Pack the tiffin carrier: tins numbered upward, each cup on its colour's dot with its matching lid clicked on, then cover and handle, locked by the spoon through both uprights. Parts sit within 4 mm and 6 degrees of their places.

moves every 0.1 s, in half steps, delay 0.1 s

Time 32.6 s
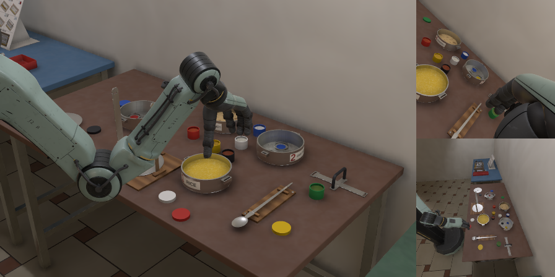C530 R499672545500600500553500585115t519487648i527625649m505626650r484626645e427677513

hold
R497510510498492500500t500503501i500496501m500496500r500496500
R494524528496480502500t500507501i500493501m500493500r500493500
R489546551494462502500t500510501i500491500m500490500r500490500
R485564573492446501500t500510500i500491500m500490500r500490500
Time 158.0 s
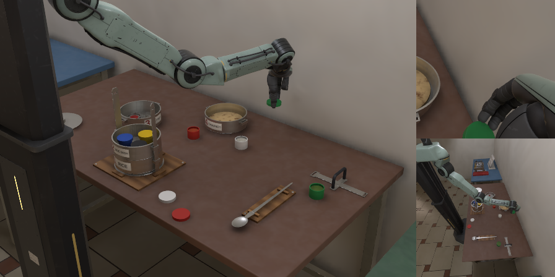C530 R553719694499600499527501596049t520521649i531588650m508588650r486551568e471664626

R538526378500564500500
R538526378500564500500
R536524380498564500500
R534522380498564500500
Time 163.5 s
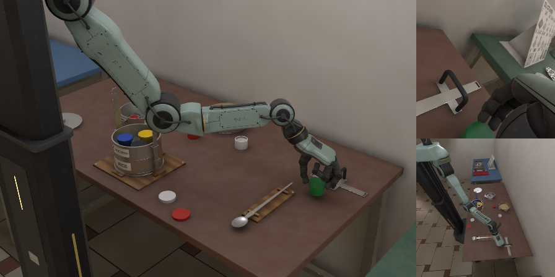C530 R574740596499600500596501471048t519520649i531588650m508588650r486552567e458679599

R500492500e502492500
R500480500t501510499e502480500
R500466500e502466500
R498454500t500510499e500460500
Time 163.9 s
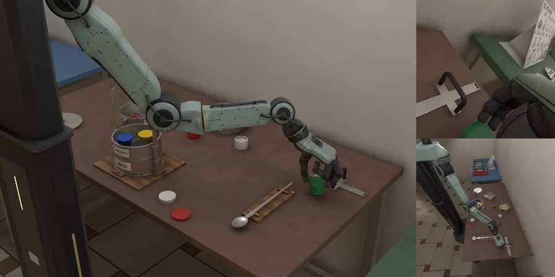C530 R574737596499600500596501471049t519520649i531588650m508588650r486552567e458675599

R498448500e500458500
R500452500e502458500
R500458500e502458500
R500458500e502458500
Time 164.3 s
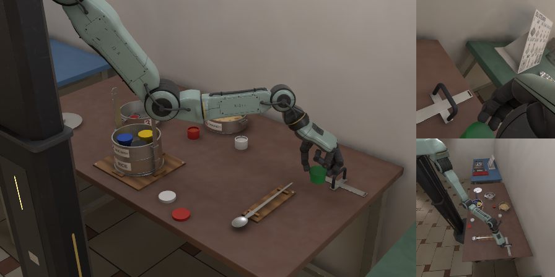C530 R574726596499600500596501471049t519520649i531588650m508588650r486552567e458666599

R500458500e502458500
R500458500e502458500
R498458500e500458500
R500460500e500458500
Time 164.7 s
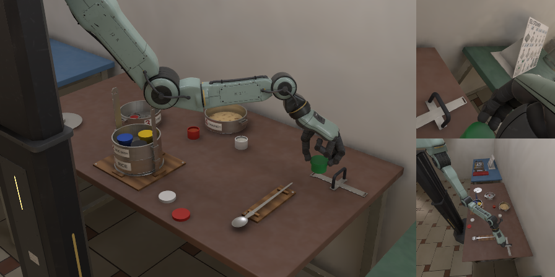C530 R574715596499600500596501471049t519520649i531588650m508588650r486552567e458656599

R500470502e502458500
R500482500e502470500
R500494500
hold
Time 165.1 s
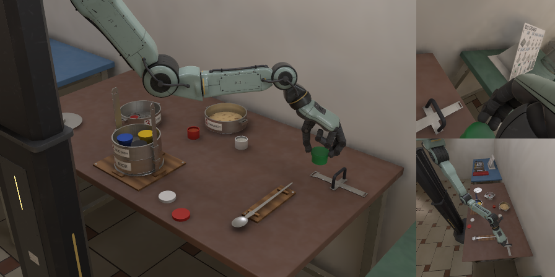C530 R574711596499600500596501471049t519520649i531588650m508588650r486552567e458650599

hold
hold
hold
R490498507
